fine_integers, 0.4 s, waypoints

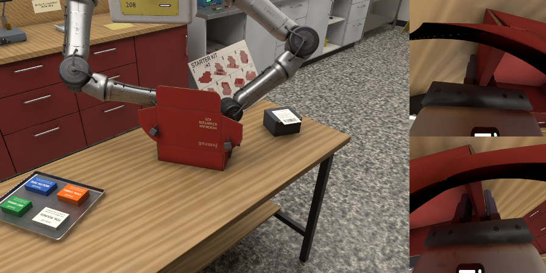R 258 69 40, -2 -13 -99, -17 -98 13, 28. L 298 301 30, 0 0 -100, -17 -98 0, 9. Base. Camera 1319 316 740, -84 -8 -53, -10 100 0
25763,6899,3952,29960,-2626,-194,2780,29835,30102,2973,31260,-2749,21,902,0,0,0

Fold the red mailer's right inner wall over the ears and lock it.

25674,6404,3790,29733,-2604,-268,1553,29866,30234,2870,31259,-2745,23,33,4,-3,0
